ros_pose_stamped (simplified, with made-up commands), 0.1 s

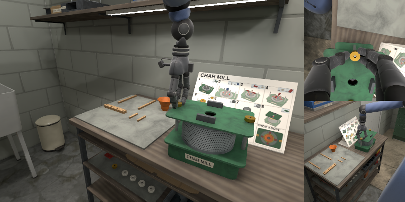R 837 -349 199, 1 1 -100, 94 34 1, 23, tips 0 -24 176, 15 18 176, -15 25 178. Base. Camera 351 -758 433, 61 71 -35, 76 -65 1
pose: {position: {x: 0.8366, y: -0.3489, z: 0.1995}, orientation: {x: 0.573, y: 0.819, z: 0.005, w: 0.000}}
gripper: {position: 0.0229}
thumb: {thumb_x: 0.0000, thumb_y: -0.0240, thumb_z: 0.1755}
index: {index_x: 0.0152, index_y: 0.0179, index_z: 0.1764}
middle: {middle_x: -0.0152, middle_y: 0.0248, middle_z: 0.1780}
base: {forward: 0.0000, left: 0.0000, turn_left: 0.000}

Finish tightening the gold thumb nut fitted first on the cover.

pose: {position: {x: 0.8369, y: -0.3515, z: 0.1991}, orientation: {x: 0.575, y: 0.818, z: 0.004, w: 0.001}}
gripper: {position: 0.0296}
thumb: {thumb_x: 0.0000, thumb_y: -0.0289, thumb_z: 0.1755}
index: {index_x: 0.0152, index_y: 0.0249, index_z: 0.1764}
middle: {middle_x: -0.0152, middle_y: 0.0303, middle_z: 0.1779}
base: {forward: 0.0000, left: 0.0001, turn_left: 0.001}
